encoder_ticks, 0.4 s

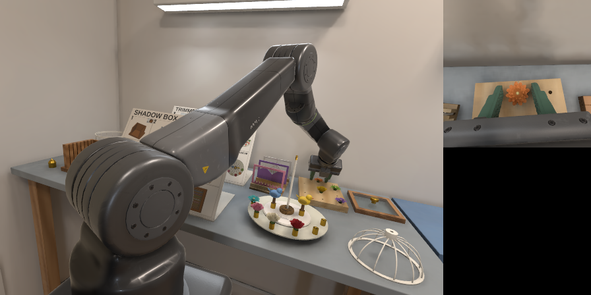R joints 25 70 42 26 36 138, 800 -345 840, 61 0 -79, 0 -100 0, 46. Torso joints 449. Base. Camera -157 -173 1162, 93 26 -25, 29 -95 9
2331,2840,2530,2344,2453,3620,46,449,0,0,2048

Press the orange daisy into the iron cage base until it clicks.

2331,2840,2529,2342,2454,3622,42,449,0,0,2048
